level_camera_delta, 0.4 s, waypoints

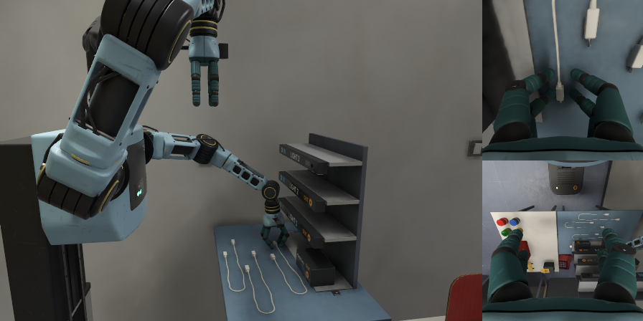R -82 -11 684, 0 100 0, -14 0 99, 112, tips 19 -66 131, 19 66 131, -19 66 131, -19 -66 131. L 137 542 1110, 10 100 0, -98 10 -16, 21, tips 19 19 131, 19 -19 131, -19 -19 131, -19 19 131. Base. Camera 564, 0 18 98, 100 0 0

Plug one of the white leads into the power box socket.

R499500500500500500500 L499507500500500500486t500492500i500508500m500507500r500492500 B500500500
